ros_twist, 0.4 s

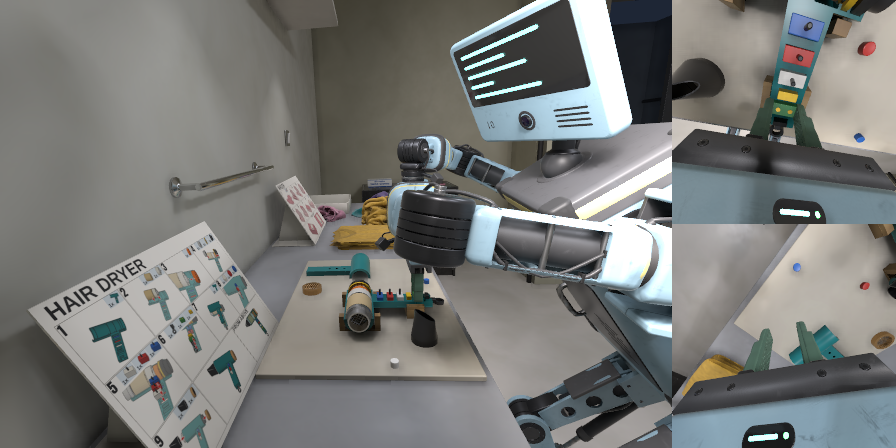R 431 -269 181, 1 1 -100, 45 89 1, 35. L 423 -22 63, 0 -1 -100, 13 -99 1, 29. Base. Camera 441 748 424, 21 -95 -23, -98 -21 -5

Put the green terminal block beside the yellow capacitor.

right_twist: {linear: {x: 0.000, y: 0.000, z: 0.000}, angular: {x: 0.00, y: 0.00, z: 0.00}}
right_gripper: {position: 0.035}
left_twist: {linear: {x: 0.000, y: 0.000, z: -0.001}, angular: {x: 0.00, y: 0.00, z: 0.00}}
left_gripper: {position: 0.041}
cmd_vel: {linear: {x: 0.000, y: 0.000}, angular: {z: 0.000}}
